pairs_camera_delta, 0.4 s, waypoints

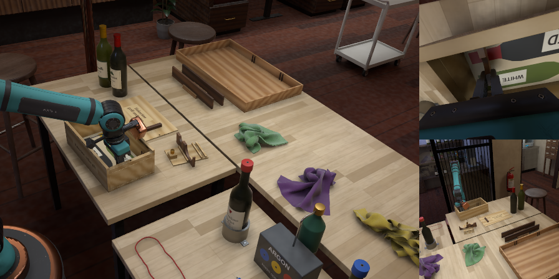R -324 90 1530, 1 75 66, -63 -51 59, 9. Base. Camera 1063, 9 -80 -60

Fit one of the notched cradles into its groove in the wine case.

position x=+4 y=-40 z=-31 rotation rx=-0.1 ry=+0.1 rz=-0.1 grip=+27 | base forward=+0 left=+0 turn_left=+0.0
